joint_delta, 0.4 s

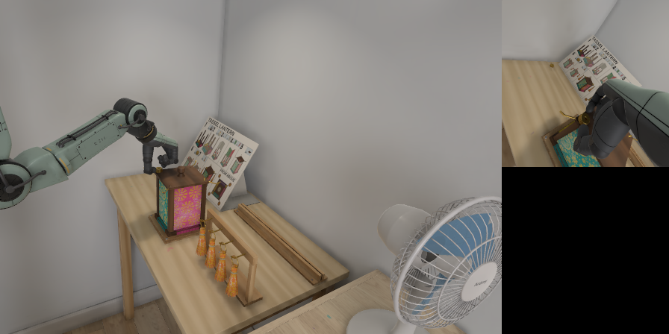R joints -36 -2 114 3 -73 -6, 459 309 195, 4 3 -100, 75 66 4, 18, tips 22 30 128, 23 82 130, 8 52 89, -13 49 80. Torso joints 819. Base. Camera 340 -715 660, 37 84 -39, 93 -36 10

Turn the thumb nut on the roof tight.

R563529465662457255499t500500500i500500500m500500499r500500499 B500500500
